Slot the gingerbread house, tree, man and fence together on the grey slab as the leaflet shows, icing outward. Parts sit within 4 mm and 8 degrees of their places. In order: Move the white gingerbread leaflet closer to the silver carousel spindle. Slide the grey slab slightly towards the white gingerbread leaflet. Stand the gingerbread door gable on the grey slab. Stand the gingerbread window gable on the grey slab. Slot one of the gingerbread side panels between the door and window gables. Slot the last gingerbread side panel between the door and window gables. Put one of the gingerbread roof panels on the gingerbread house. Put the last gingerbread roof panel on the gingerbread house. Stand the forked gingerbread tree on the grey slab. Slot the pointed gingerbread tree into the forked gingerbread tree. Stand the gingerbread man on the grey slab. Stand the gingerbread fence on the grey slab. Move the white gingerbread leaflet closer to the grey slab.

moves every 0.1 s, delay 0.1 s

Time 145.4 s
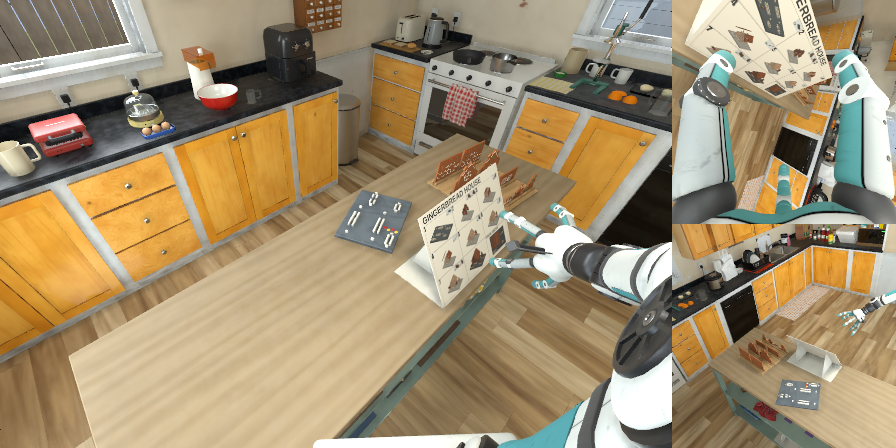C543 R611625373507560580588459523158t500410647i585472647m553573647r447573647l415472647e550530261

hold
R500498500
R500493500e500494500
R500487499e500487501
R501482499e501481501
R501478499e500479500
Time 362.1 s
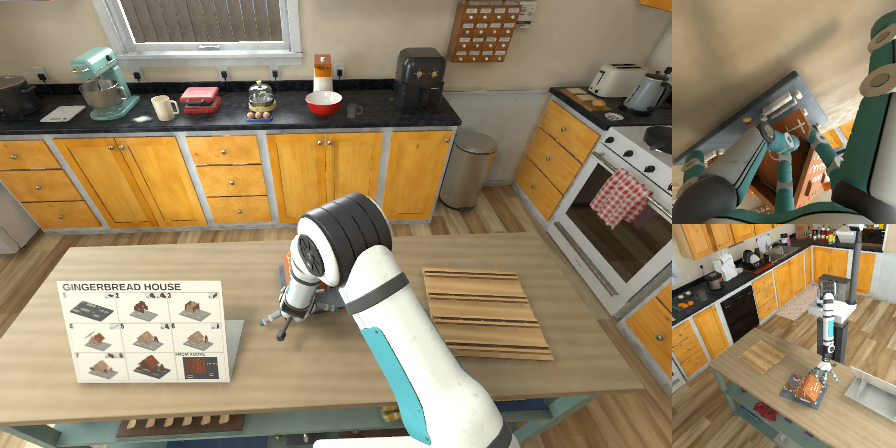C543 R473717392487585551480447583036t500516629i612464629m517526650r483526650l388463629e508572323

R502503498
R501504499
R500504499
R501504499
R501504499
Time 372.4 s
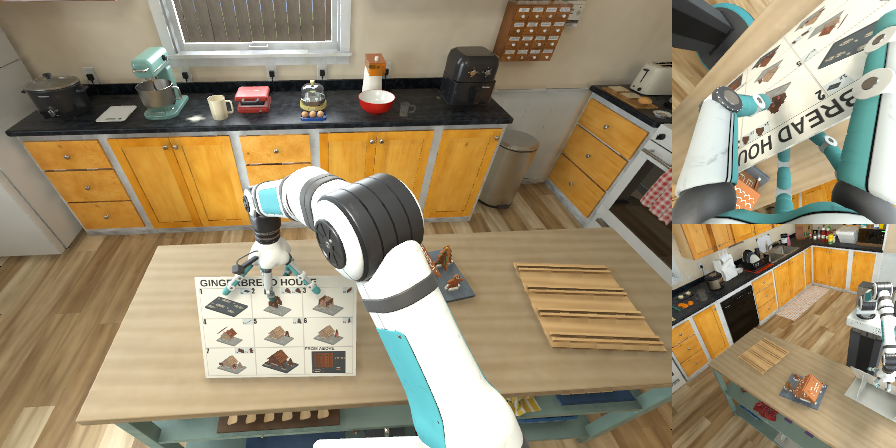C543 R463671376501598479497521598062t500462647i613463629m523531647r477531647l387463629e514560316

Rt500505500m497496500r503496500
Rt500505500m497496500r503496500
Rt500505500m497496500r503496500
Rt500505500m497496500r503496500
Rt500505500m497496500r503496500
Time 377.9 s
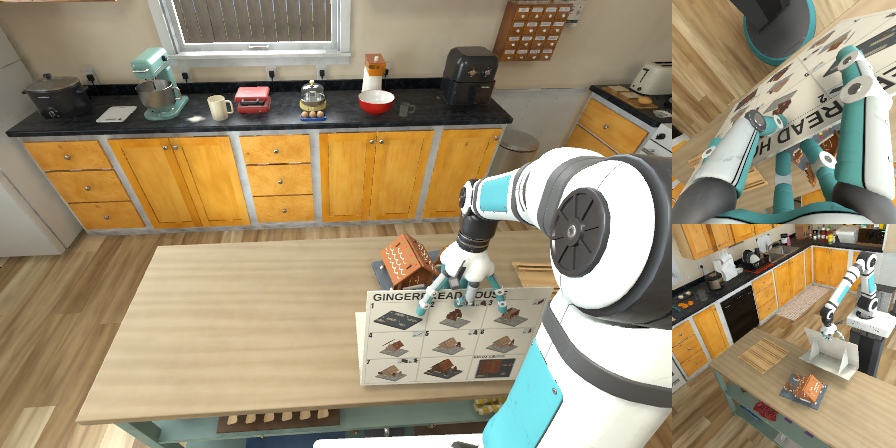C543 R574652354500598479494521598000t500493645i589471645m505505647r494505647l410471645e556534285

R549499498
R544502498500499499500
R537507498
R525512499t500523483m483480481r518480480
R511519499
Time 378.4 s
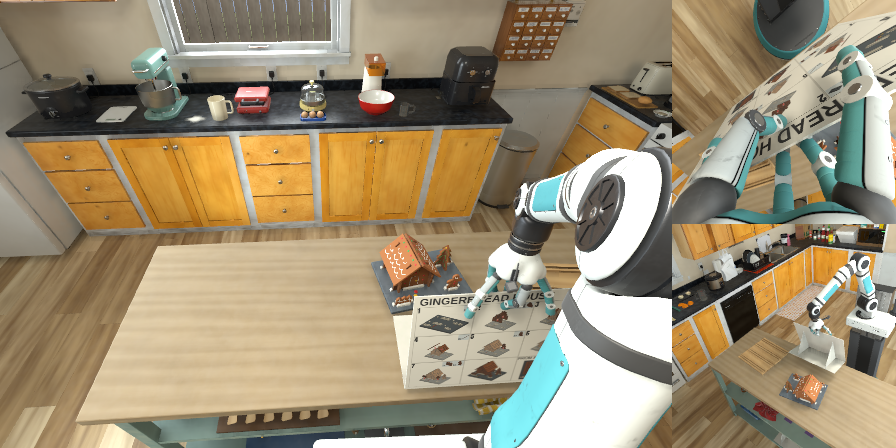C543 R599653354500598479493521598000t500493645i589471645m505505647r494505647l410471645e563536290

R502520499
R499516499
R499509499
R500503499
hold
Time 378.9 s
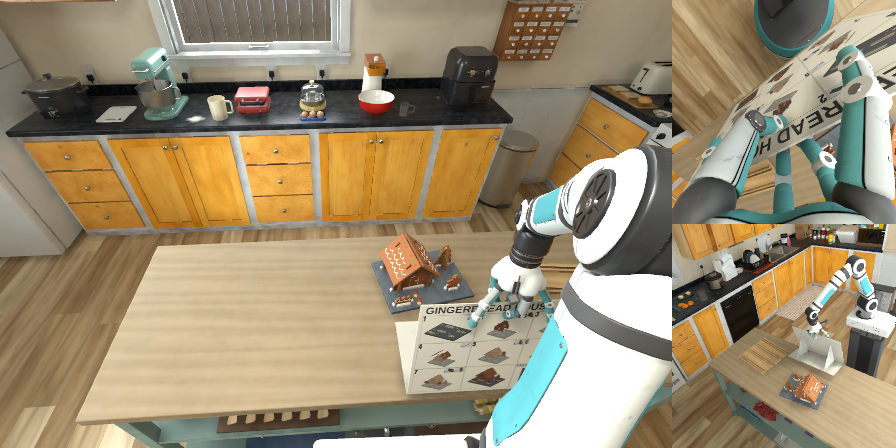C543 R602663354501598479493521598000t500493645i589471645m505505647r495506647l410471645e567538295

hold
hold
hold
R499499499
hold
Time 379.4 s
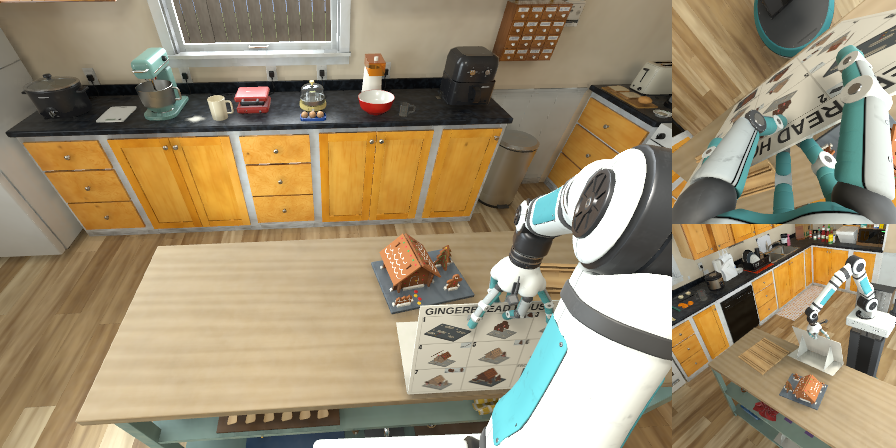C543 R602663354501598479493521598000t500493645i589471645m505505647r495506647l410471645e567538295

hold
hold
R500500499
R500501499
hold
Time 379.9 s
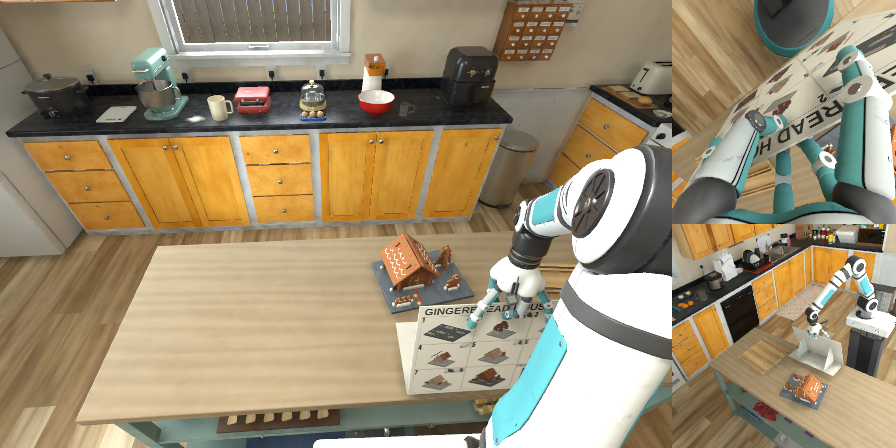C543 R602663354501598479493521598000t500493645i589471645m505505647r495506647l410471645e567539295

R500500499
hold
R500500499
R499501504
R499502510
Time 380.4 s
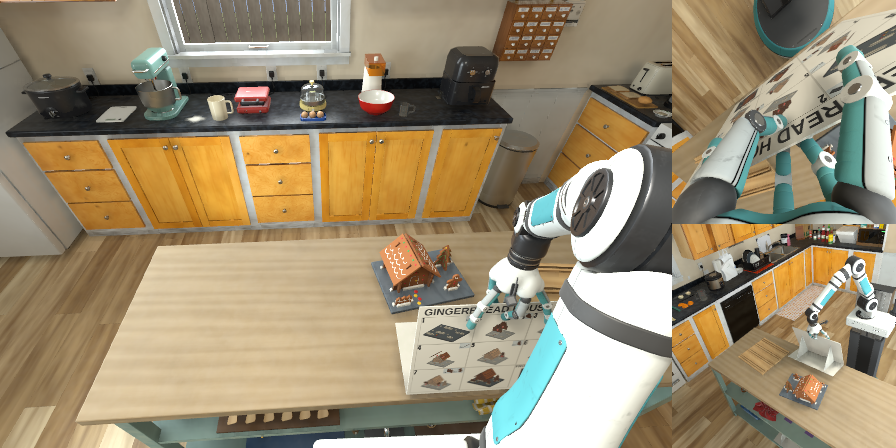C543 R602664354501598479493521598000t500493645i589471645m505505647r495506647l410471645e567539296

R499503516
R499505519
R499506520
R499507520
R499507519
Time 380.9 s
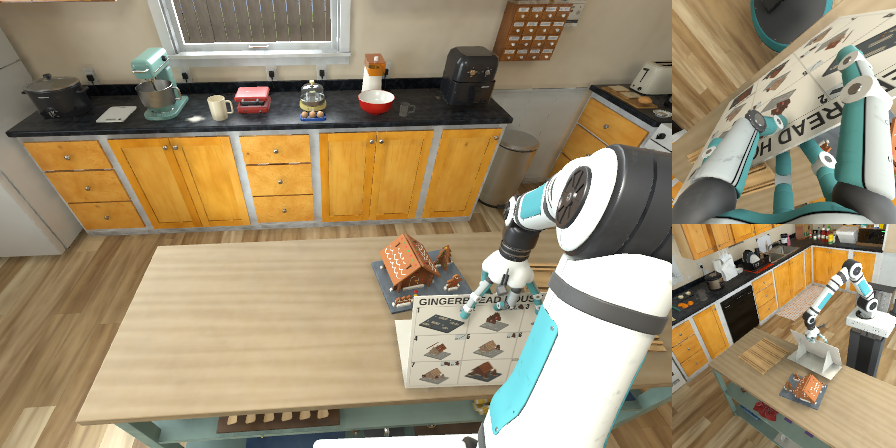C543 R601667363501598479493521597000t500493645i589471645m505506647r495506647l410471645e569543303

R499507517
R499505514
R500504510t501522483r519480479
R500501505
R500499501501500500500
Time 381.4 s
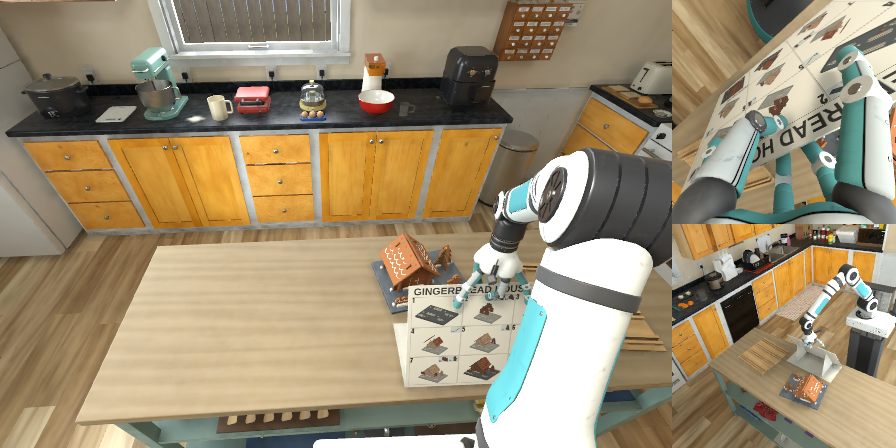C543 R601671372501598479493521597000t500494644i589471645m505506647r495506647l410471645e570548310

Rt501521484m483479480
hold
R500499499t501516489m487484486r515484485
Rt500506497m495494496r505494496
Rt500499500m500501500r500501500
hold
Rt500499499m500500499r500500499
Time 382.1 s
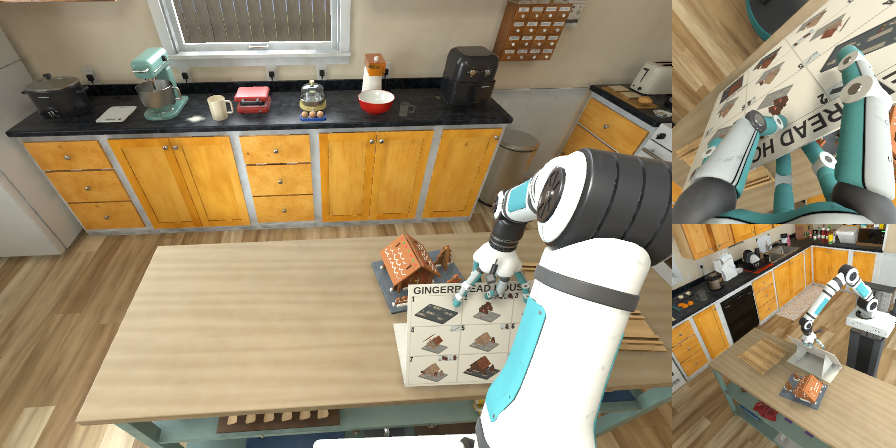C543 R601671373501598479493521598002t500493645i589471645m506508648r494508648l410471645e570548310

Rm500500499
Rt500497500m501501499r499501499
Rt500492501i508498496m504505499r496505499l492498496
Rt500487502i515495491m505508499r495508499l487496492
Rt500486502i515495491m506510500r494510500l485495490
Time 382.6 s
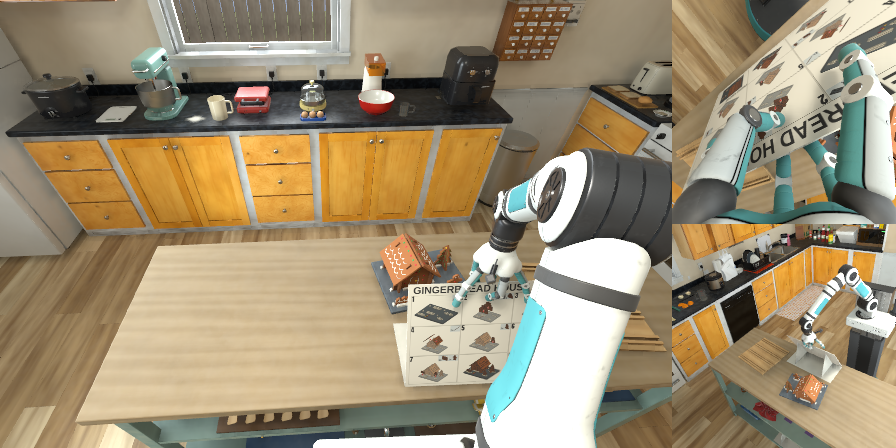C543 R601671373501598479493521598012t500486645i594470643m509511647r491511646l406470643e570548310

Rt500487501i513496491m507510500r493510500l487496491
Rt500488500i509497492m507510500r493510500l489496492
Rt500489500m507510500r493510500l493498494
Rt500493500i504499496m505507500
Rt500498500i504499496l498499498
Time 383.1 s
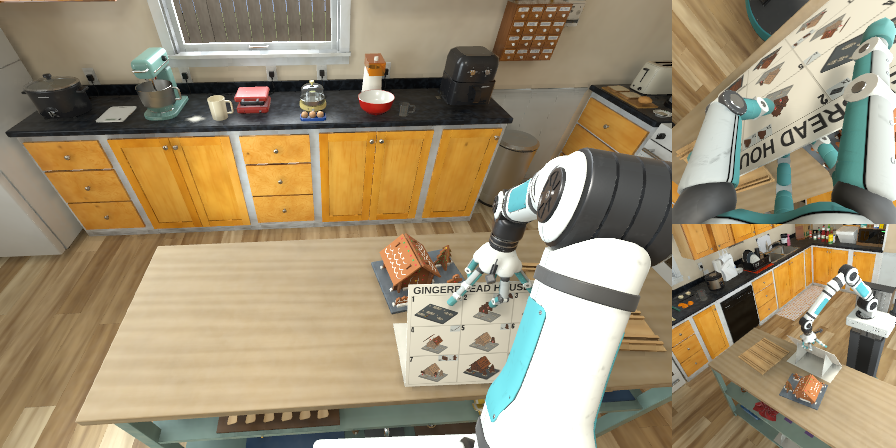C543 R601671373501598479493521598049t500466646i608465634m519526647r481526646l390464631e570548310

Ri504499496
R500499499
R500495501
R500489503
R500482506
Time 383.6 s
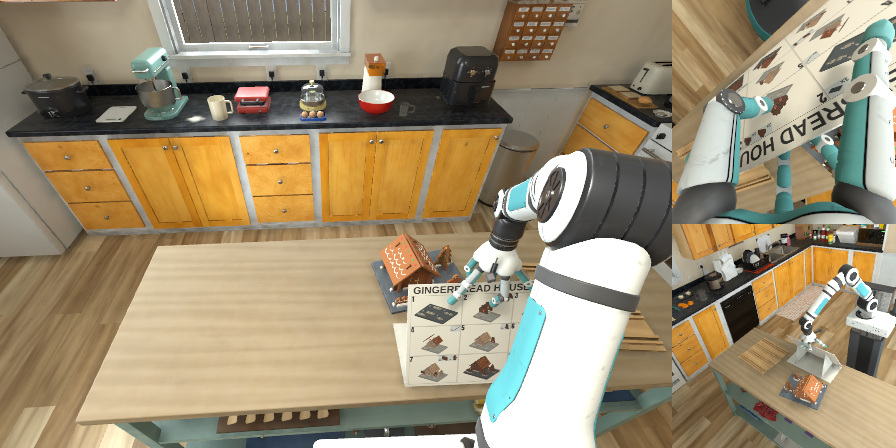C543 R600670373501598479493521598054t500465646i608465634m520528647r480528646l387463629e570548310

R500477508i504499496
R499476509
R499476508
R500476505
R500478501i504498497
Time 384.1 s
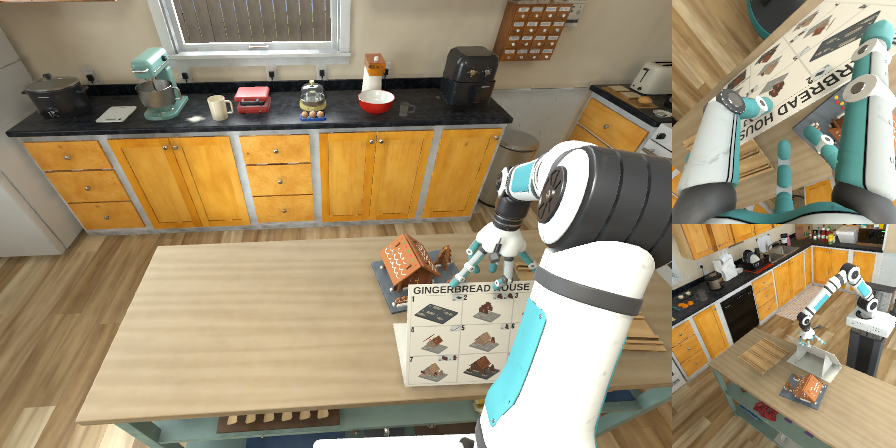C543 R600658378501598479493521598054t500465646i608465634m520528647r480528646l387463629e568546308

R500487499
R500495499i504499496
Ri503499497
hold
R500498498t500498500m501502500r499502500
R500491498t500494500m503505500r497505500
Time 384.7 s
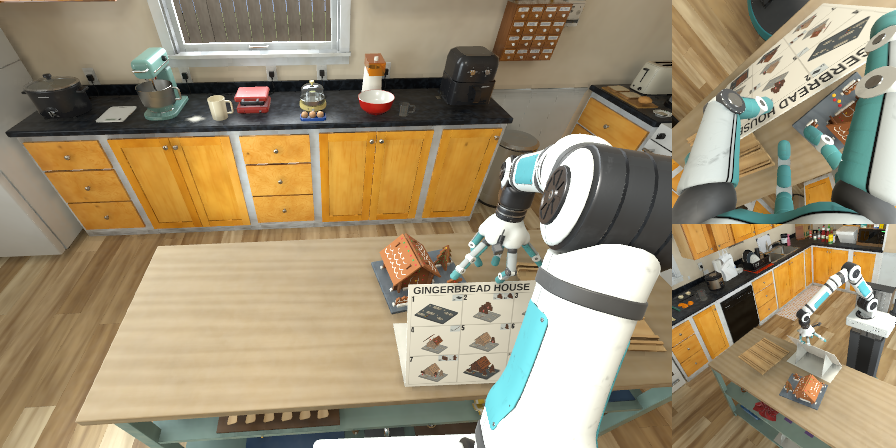C543 R600653378501598479493521598054t500465646i612464630m520528647r480528646l387463629e568545307

R501483498t500491500m505507500r495507500
R502477493500501500500t500490500m506509500r494508500
R504475484500503500500t500489500m507509500r493509500
R508478471500505500500t500489500m507509500r493509500
R511483462500507500500t500489500m507509500r493510500
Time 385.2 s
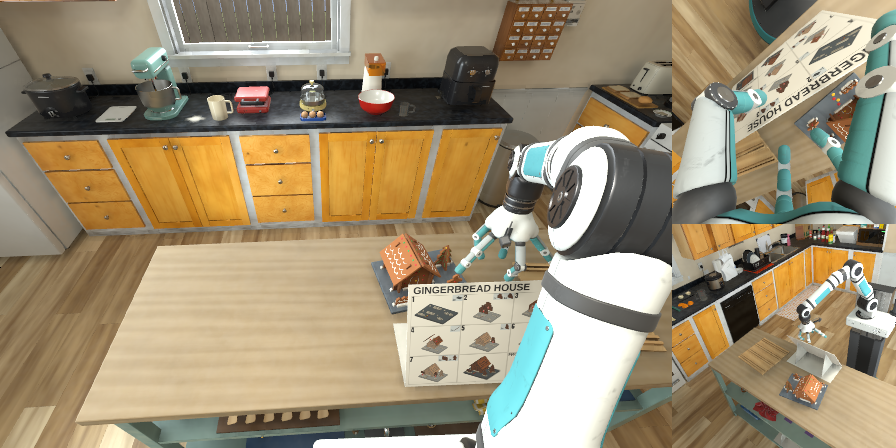C543 R601644375501598479495521598077t500453646i612463629m527538647r473537647l387463629e566541301

R510488462500508500500t500489500m507510500r493510500
R509492467499506500500t500489500m507510500r493510500
R507496475499504500500t500489500m507510500r493509500
R505498482t500489500m507509500r493509500
R503498490t500489500m507509500r493509500
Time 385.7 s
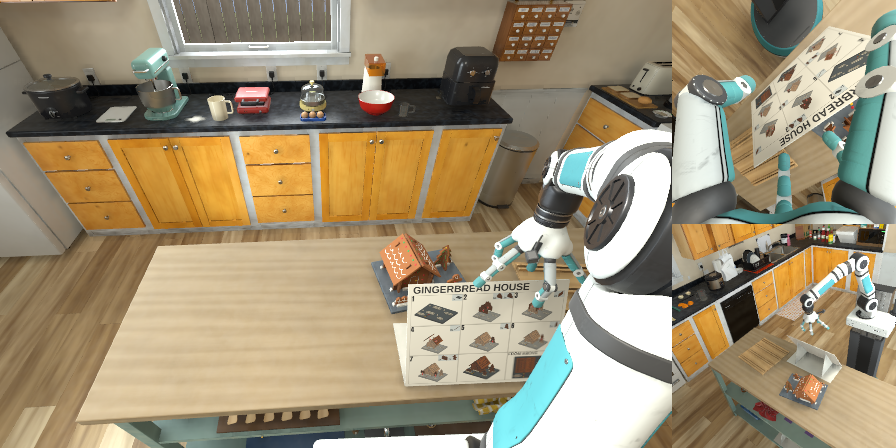C543 R606639358498598480507520598113t500435646i612463629m538552647r462552647l387463629e564536288

Rt500489500m507509500r493509500
R500499499t500490500m507509500r493509500
Rt500488500m506509500r493509500
Rt500492501m506509500r494509500
Rt500493500r496506500
